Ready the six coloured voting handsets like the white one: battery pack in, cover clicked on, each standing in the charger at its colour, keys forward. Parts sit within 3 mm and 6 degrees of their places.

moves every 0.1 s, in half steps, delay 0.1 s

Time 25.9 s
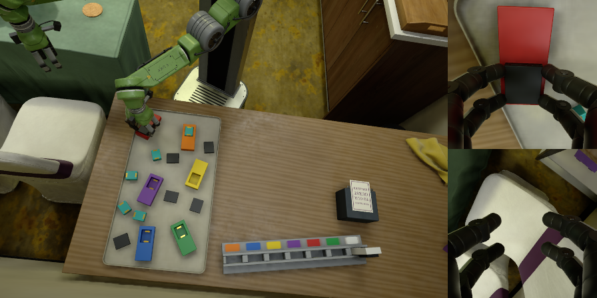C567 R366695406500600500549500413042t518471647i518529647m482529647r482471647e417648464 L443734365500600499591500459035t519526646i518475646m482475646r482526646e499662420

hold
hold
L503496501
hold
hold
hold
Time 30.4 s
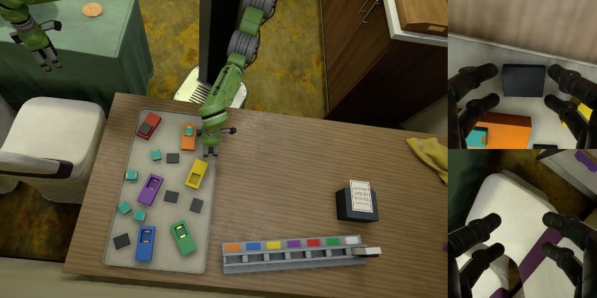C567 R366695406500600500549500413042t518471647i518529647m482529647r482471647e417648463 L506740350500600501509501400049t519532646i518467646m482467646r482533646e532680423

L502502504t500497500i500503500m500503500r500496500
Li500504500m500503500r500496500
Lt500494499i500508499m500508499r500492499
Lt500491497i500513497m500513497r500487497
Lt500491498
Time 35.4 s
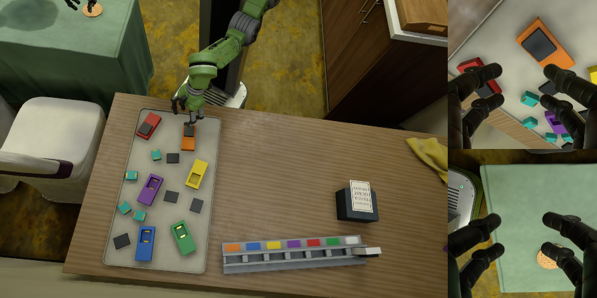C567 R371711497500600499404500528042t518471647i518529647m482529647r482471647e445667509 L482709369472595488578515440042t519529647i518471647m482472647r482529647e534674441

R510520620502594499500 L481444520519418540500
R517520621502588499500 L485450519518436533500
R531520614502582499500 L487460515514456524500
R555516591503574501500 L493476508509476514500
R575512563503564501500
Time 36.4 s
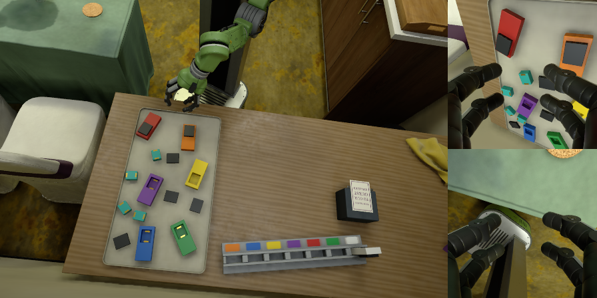C567 R390717530499600500475500597042t518471647i518529647m482529647r482471647e463669511 L477697372456588481590543489042t519529647i518471647m482472647r482529647e538672447

hold
hold
hold
B500500502
B501499506
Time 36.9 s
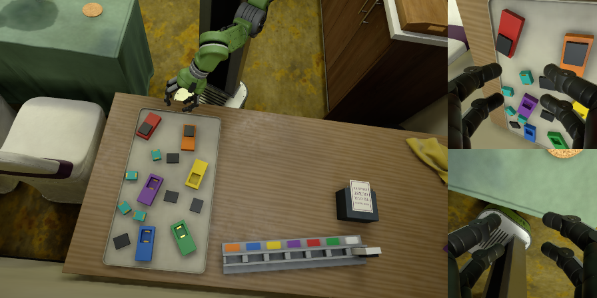C567 R390717529500600500475500597042t518471647i518529647m482529647r482471647e463669511 L477697372456588481590543489042t519529647i518471647m482472647r482529647e538672447

R503500501 B502497512
B503495520
B503493527
B504492533
B506491539
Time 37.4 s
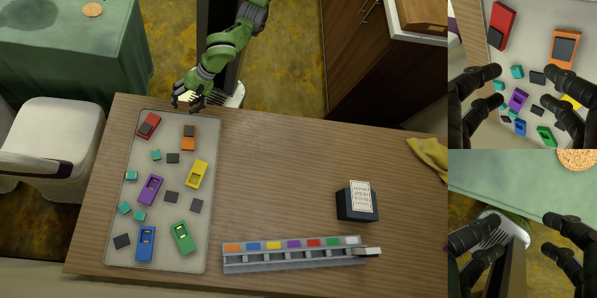C567 R385717519500600500467500594042t518471647i518529647m482529647r482471647e460669507 L485697370458588478590543496042t519529647i518471647m482472647r482529647e539672449

B507489546
B507488551
B508487557
B509486562
B510484567
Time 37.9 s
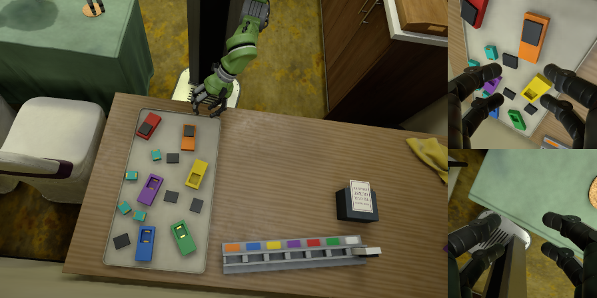C567 R378717493500600500449500586042t518471647i518529647m482529647r482471647e453669495 L505697366463588470589543514042t519529647i518471647m482472647r482529647e543672454

B510484570
B511483574
B512482578
B512481581
B512481583
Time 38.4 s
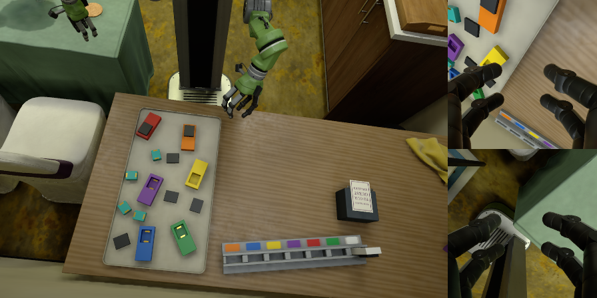C567 R376717454500600500427500569042t518471647i518529647m482529647r482471647e448669477 L533697367473588461582543538042t519529647i518471647m482472647r482529647e545672462

B513481585
B513481585
B513480587
B513480587
B513480586
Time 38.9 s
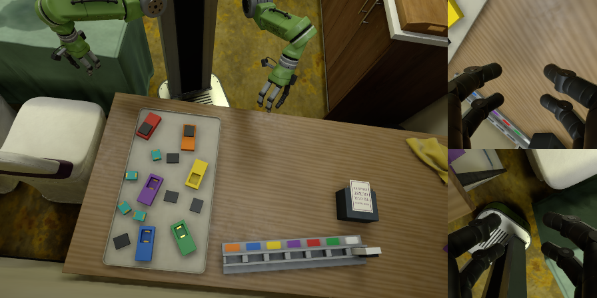C567 R388717411500600500409500542042t518471647i518529647m482529647r482471647e449669456 L564697378486588454566543562042t519529647i518471647m482472647r482529647e546672472

B513481585
B512481583
B512481582
B511482579
B511483575
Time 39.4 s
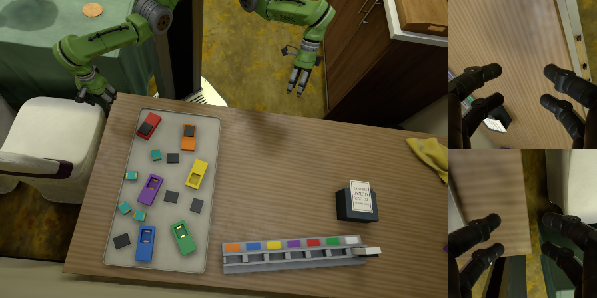C567 R411717376500600500401500513042t518471647i518529647m482529647r482471647e456669437 L589697398501588452544543579042t519529647i518471647m482472647r482529647e543672482

B511484571
B510484568
B509485564
B508487558
B508488553
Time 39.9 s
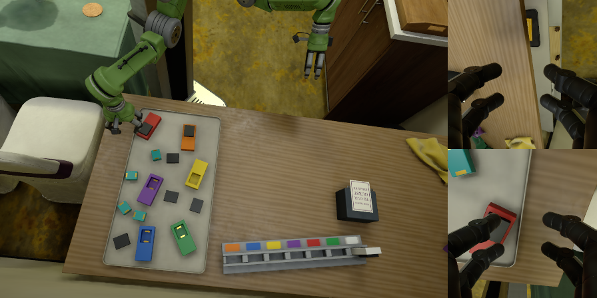C567 R437717353500600500401500488042t518471647i518529647m482529647r482471647e465669423 L604697418512588454523543587042t519529647i518471647m482472647r482529647e539672488

B507489546
B506490540
B505492535
B504494529
B503495522
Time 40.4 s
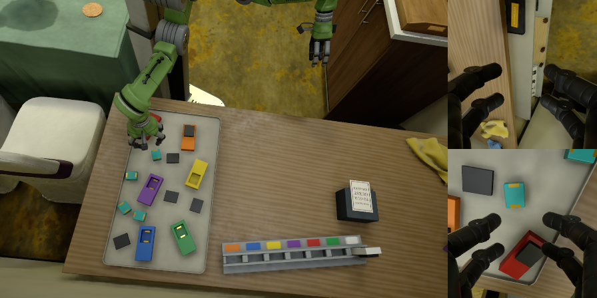C567 R454717343500600500403500474042t518471647i518529647m482529647r482471647e472669417 L611697431519588456510543590042t519529647i518471647m482472647r482529647e536672492

B501496515
B501498508
hold
hold
hold
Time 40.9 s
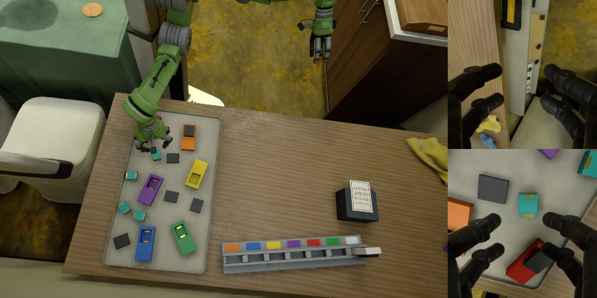C567 R458717342500600500404500471042t518471647i518529647m482529647r482471647e474669416 L612697434520588457508543590042t519529647i518471647m482472647r482529647e535672492

R494524505
R486550507500502500500
R482562509
R484556508500502500500
R492534506
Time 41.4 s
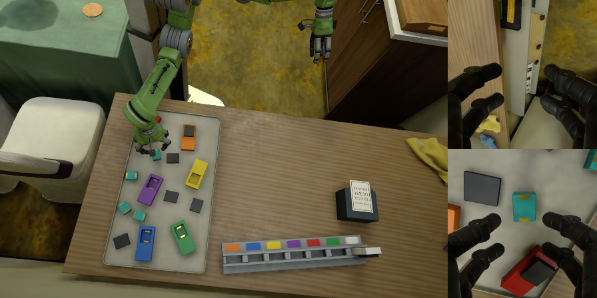C567 R455729343500600500404500472042t518471647i518529647m482529647r482471647e474674417 L612697434520588457508543590042t519529647i518471647m482472647r482529647e535672492

R497512504
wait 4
R498500501
hold
hold
hold
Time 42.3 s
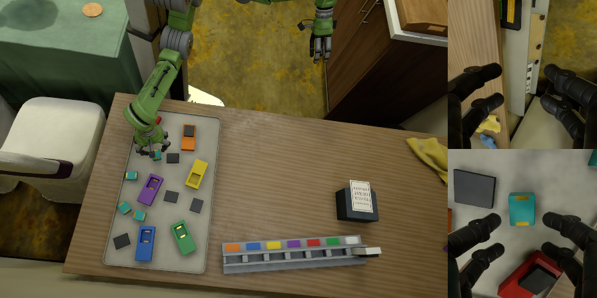C567 R455730343500600500404500473042t518471647i518529647m482529647r482471647e474675417 L612697434520588457508543590042t519529647i518471647m482472647r482529647e535672492

R500514500
R500528500t500503500i500497500m500497500r500503500
R498534501t500503499i500495499m500495499r500505499
R499530503t500502500i500498500m500498500r500502500
R499518503t500505500i500495500m500495500r500505500
